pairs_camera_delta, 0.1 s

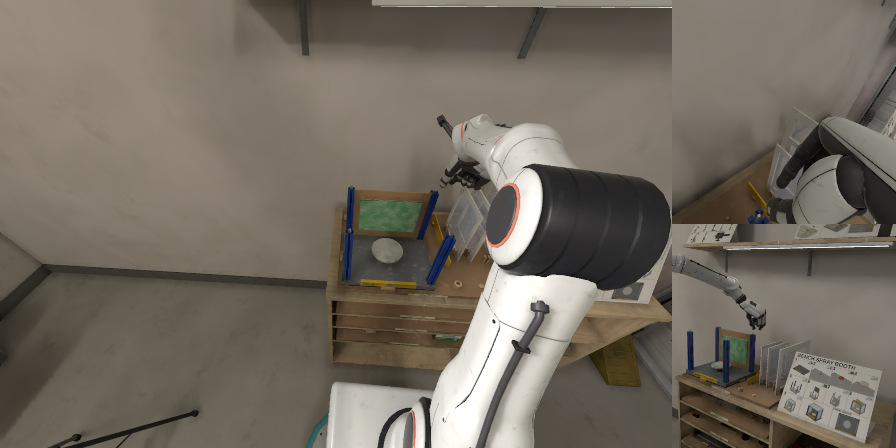R 389 -144 848, -17 42 89, 91 -27 31, 5, tips 22 48 177, 22 86 178, 9 62 105, -14 57 94, -31 56 85. Base. Camera 821, 0 -72 -70

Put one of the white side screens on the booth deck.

position x=+29 y=+9 z=+7 rotation rx=-0.8 ry=+7.1 rz=+6.1 grip=+1 thumb thumb_x=+0 thumb_y=+0 thumb_z=+0 index index_x=+0 index_y=+0 index_z=+0 middle middle_x=+0 middle_y=+0 middle_z=-1 ring ring_x=+0 ring_y=+0 ring_z=+0 little little_x=+0 little_y=+0 little_z=-1
